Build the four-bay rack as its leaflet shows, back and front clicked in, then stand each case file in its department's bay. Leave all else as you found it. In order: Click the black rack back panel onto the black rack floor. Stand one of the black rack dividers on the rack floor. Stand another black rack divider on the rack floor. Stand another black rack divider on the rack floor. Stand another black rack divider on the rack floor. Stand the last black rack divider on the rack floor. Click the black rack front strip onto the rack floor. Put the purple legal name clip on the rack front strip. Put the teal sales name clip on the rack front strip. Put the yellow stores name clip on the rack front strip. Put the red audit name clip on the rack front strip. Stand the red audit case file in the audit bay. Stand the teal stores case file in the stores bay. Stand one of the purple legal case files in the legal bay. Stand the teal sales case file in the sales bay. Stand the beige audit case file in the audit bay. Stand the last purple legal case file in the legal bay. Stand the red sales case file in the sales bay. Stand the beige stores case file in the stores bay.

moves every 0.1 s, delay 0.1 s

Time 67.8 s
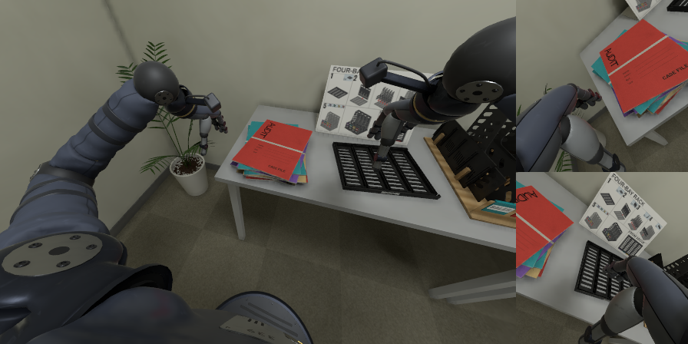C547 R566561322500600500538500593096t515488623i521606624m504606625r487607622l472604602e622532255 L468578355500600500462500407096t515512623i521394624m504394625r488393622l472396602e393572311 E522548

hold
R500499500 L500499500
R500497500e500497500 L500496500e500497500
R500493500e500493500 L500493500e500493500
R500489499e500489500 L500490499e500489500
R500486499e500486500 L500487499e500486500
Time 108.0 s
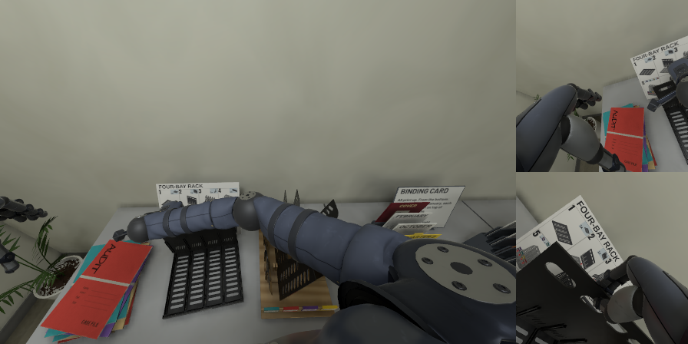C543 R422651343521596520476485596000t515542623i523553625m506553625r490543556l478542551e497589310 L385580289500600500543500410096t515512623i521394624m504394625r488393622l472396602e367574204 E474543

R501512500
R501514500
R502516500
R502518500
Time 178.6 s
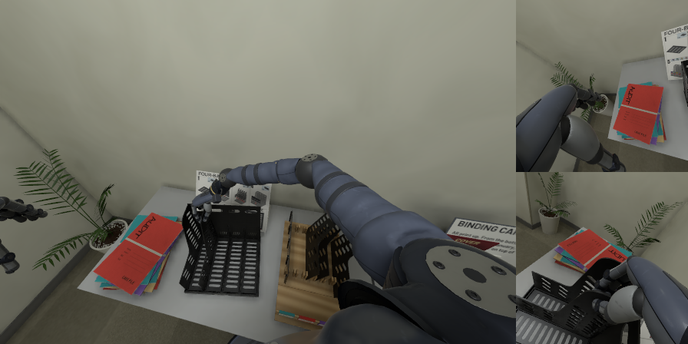C543 R444655345492595471400494507000t515538624i525554625m505554625r490543556l478541551e538579334 L385580289500600500543500410096t515512623i521394624m504394625r488393622l472396602e367574204 E474543

Rt500494500i500507500m500507500r500499501l500499501
Rt500494500m501507500r500499502
Rr500498506l501498505
Ri499502500r500499504l501499504
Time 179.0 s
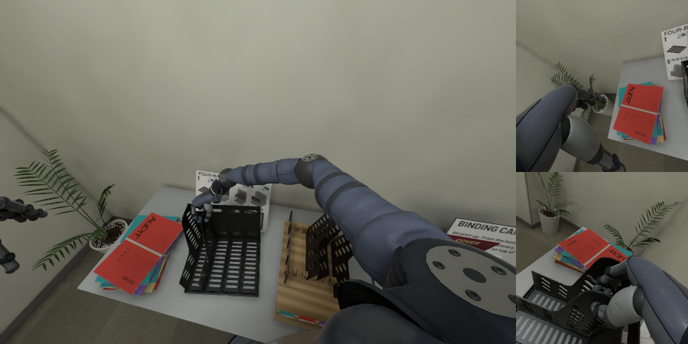C543 R444656345492595471400494507013t514533624i524560625m506560625r490542557l478541552e538579334 L385580289500600500543500410096t515512623i521394624m504394625r488393622l472396602e367574204 E474543

Rr500497504
R500500500r500499505l500500502
R500502500
R501503500i500501501l500500502
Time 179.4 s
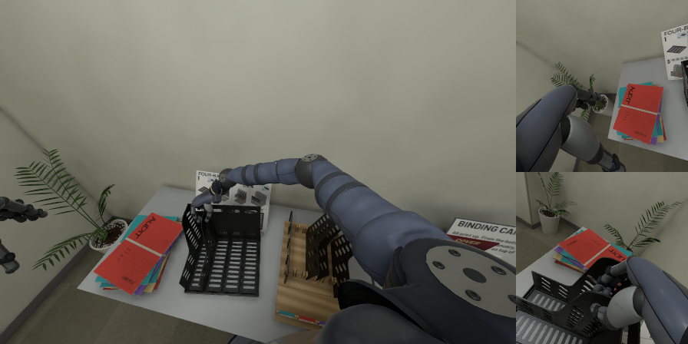C543 R444656345492595471400494507015t515532624i523562625m506562625r490540563l478539556e538579334 L385580289500600500543500410096t515512623i521394624m504394625r488393622l472396602e367574204 E474543

hold
R501499500r500500503l501500502
R501490500
R500480501
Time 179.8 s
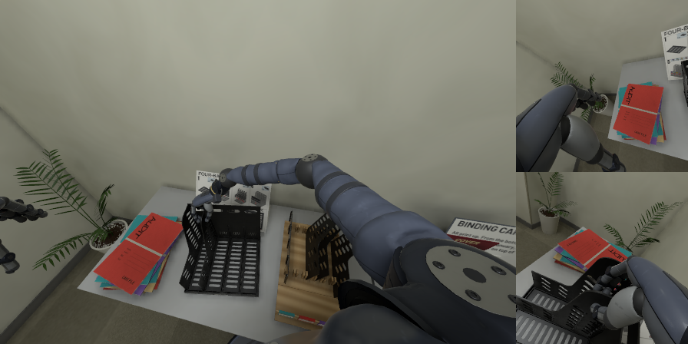C543 R444655345492595471400494507016t515531624i524563626m506562625r490540566l479539558e539579334 L385580289500600500543500410096t515512623i521394624m504394625r488393622l472396602e367574204 E474543

R500474501l500500501
R501473498t500498501i500502500m500503501r500500499
R504475496500498500500e508483505
R506480495500496500500t500498500e507485504
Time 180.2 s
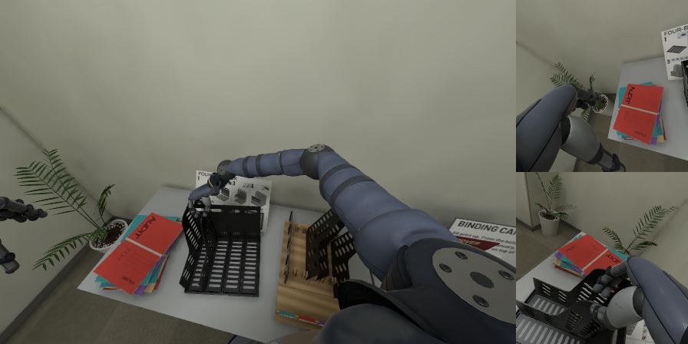C543 R444644345492595471400494507018t515530624i524563626m506563625r490540566l479539559e541572336 L385580289500600500543500410096t515512623i521394624m504394625r488393622l472396602e367574204 E474543

R509486492499494501500
R509492492499494500500
R506498495500496500500
hold
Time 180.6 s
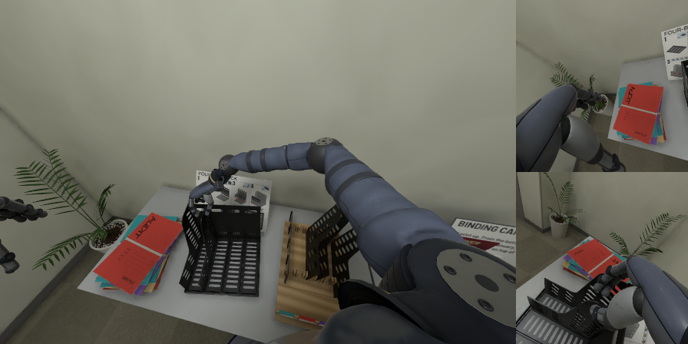C543 R448639342494595470400494499020t514529624i524565626m506565626r490540566l478539559e545568337 L385580289500600500543500410096t515512623i521394624m504394625r488393622l472396602e367574204 E474543

hold
hold
B500500498
B500500488
B500500473
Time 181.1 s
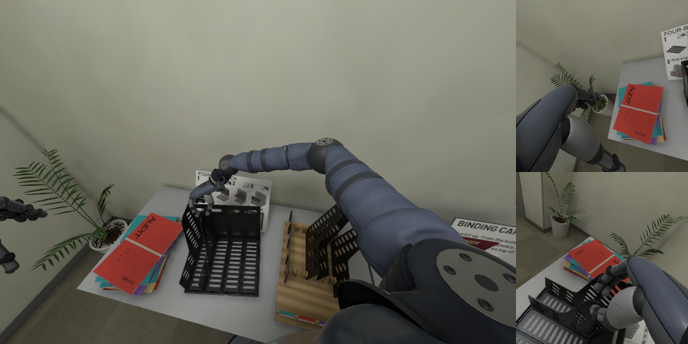C543 R448639342494595471400494498020t514529624i524565626m506565626r490540566l478539559e545568337 L385580289500600500543500410096t515512623i521394624m504394625r488393622l472396602e368574204 E474543

R502500501 L502500501 B500500458
B500500447
R503500502 L503499503 B500500437
B500500431
